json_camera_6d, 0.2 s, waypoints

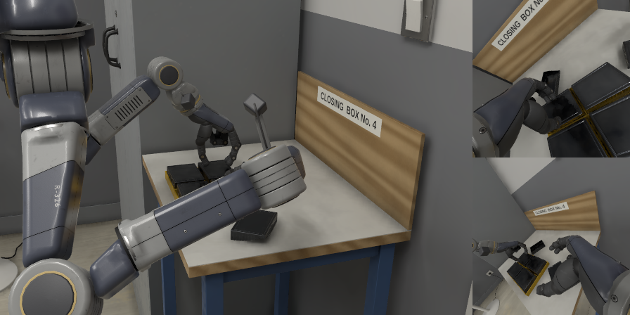R 33 18 920, -51 15 85, 82 -21 53, 82, tips 15 -2 124, 24 95 126, 6 95 125, -10 40 66, -21 39 60. L -44 6 1238, -2 93 36, -95 9 -28, 39, tips 15 -20 124, 24 -74 125, 6 -74 125, -10 -40 66, -21 -39 60. Base. Camera 514, 1 -93 -37
{"right": {"position": [0.033, 0.018, 0.920], "rotation": [-0.256, -0.967, 0.018, 0.822, -0.208, 0.530], "gripper": 0.082, "thumb": [0.015, -0.002, 0.124], "index": [0.024, 0.095, 0.126], "middle": [0.006, 0.095, 0.125], "ring": [-0.010, 0.040, 0.066], "little": [-0.021, 0.039, 0.060]}, "left": {"position": [-0.044, 0.006, 1.238], "rotation": [0.298, 0.352, -0.887, -0.954, 0.094, -0.284], "gripper": 0.039, "thumb": [0.015, -0.020, 0.124], "index": [0.024, -0.074, 0.125], "middle": [0.006, -0.074, 0.125], "ring": [-0.010, -0.040, 0.066], "little": [-0.021, -0.039, 0.060]}, "base": [0.000, 0.000, 0.000]}

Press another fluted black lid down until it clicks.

{"right": {"position": [0.030, 0.017, 0.919], "rotation": [-0.246, -0.969, 0.020, 0.827, -0.200, 0.526], "gripper": 0.082, "thumb": [0.015, -0.002, 0.124], "index": [0.024, 0.095, 0.126], "middle": [0.006, 0.095, 0.125], "ring": [-0.010, 0.040, 0.066], "little": [-0.022, 0.040, 0.059]}, "left": {"position": [-0.046, 0.035, 1.248], "rotation": [0.297, 0.354, -0.887, -0.955, 0.106, -0.278], "gripper": 0.040, "thumb": [0.015, -0.020, 0.124], "index": [0.024, -0.075, 0.125], "middle": [0.006, -0.074, 0.125], "ring": [-0.010, -0.040, 0.065], "little": [-0.021, -0.040, 0.060]}, "base": [0.000, 0.000, 0.000]}
